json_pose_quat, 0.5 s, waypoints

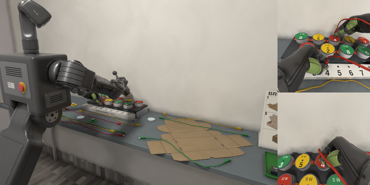R 729 42 912, 16 66 -74, 97 -26 -2, 1, tips 15 35 125, 16 58 126, 7 45 63, -10 43 56, -22 42 51. L 581 106 868, 18 -64 -74, -96 -27 1, 0, tips 15 -36 125, 16 -59 126, 6 -45 64, -10 -43 56, -22 -41 52. Base. Camera -524 -866 1339, 83 49 -26, 51 -86 0
{"right": {"position": [0.729, 0.042, 0.912], "rotation": [0.228, -0.741, -0.564, -0.283], "gripper": 0.001, "thumb": [0.015, 0.035, 0.125], "index": [0.016, 0.058, 0.126], "middle": [0.007, 0.045, 0.063], "ring": [-0.010, 0.043, 0.056], "little": [-0.022, 0.042, 0.051]}, "left": {"position": [0.581, 0.106, 0.868], "rotation": [0.218, 0.747, -0.561, 0.283], "gripper": 0.000, "thumb": [0.015, -0.036, 0.125], "index": [0.016, -0.059, 0.126], "middle": [0.006, -0.045, 0.064], "ring": [-0.010, -0.043, 0.056], "little": [-0.022, -0.041, 0.052]}, "base": [0.000, 0.000, 0.000]}

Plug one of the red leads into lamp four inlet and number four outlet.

{"right": {"position": [0.729, 0.040, 0.912], "gripper": 0.000, "thumb": [0.016, 0.044, 0.122], "index": [0.017, 0.048, 0.123], "middle": [0.006, 0.045, 0.063], "little": [-0.022, 0.042, 0.052]}, "left": {"position": [0.582, 0.105, 0.867], "thumb": [0.017, -0.046, 0.121], "index": [0.016, -0.051, 0.123]}}
